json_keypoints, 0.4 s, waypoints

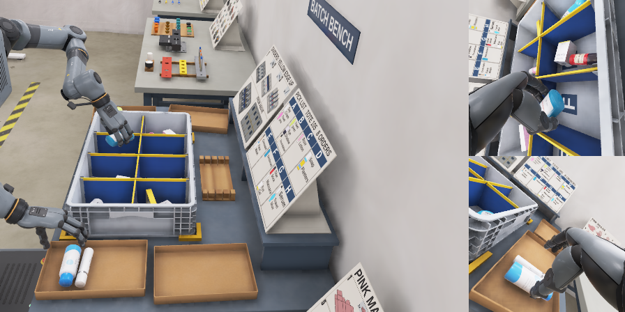R 390 -426 109, 29 2 -96, 96 3 29, 84, tips 17 -4 124, 28 94 127, 6 98 125, -17 98 121. L 468 90 127, 12 36 -93, -69 70 18, 43, tips 17 -19 124, 26 -77 125, 6 -78 125, -15 -73 122. Base. Camera 665 -1371 972, 14 84 -52, 99 -10 9
{"right": {"points": [354.6, -427.8, 224.0, 340.3, -427.3, 94.1, 439.4, -423.9, 124.6], "thumb": [16.8, -4.1, 123.7], "index": [27.9, 94.4, 126.8], "middle": [5.6, 97.9, 124.6], "ring": [-17.2, 97.8, 121.2]}, "left": {"points": [454.2, 46.6, 238.3, 446.4, 111.7, 133.0, 490.0, 67.9, 121.5], "thumb": [16.8, -18.6, 123.6], "index": [26.3, -77.4, 124.6], "middle": [5.6, -78.3, 124.9], "ring": [-14.9, -72.5, 121.5]}, "base": [0.0, 0.0, 0.000]}

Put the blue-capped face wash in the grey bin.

{"right": {"points": [350.7, -426.9, 190.9, 347.3, -425.9, 63.9, 426.7, -423.9, 89.1], "thumb": [17.0, 7.6, 123.5], "index": [27.6, 86.7, 124.9], "middle": [5.6, 85.4, 124.7], "ring": [-16.6, 86.4, 120.8]}, "left": {"points": [453.1, 46.7, 164.2, 450.9, 106.4, 57.4, 484.0, 73.1, 48.8], "thumb": [18.7, -36.4, 120.4], "index": [25.3, -67.4, 123.0], "middle": [5.6, -71.6, 122.9], "ring": [-14.9, -70.6, 121.1]}, "base": [-0.1, 0.0, 0.000]}
